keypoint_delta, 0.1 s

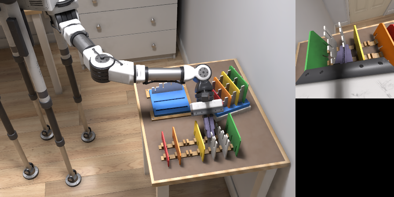R 195 1010 791, 12 64 -76, -99 -1 -16, 3. Base. Camera 1881, -2 72 70, 100 3 0

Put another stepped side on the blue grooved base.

R499498500496500499505500500 B500500500
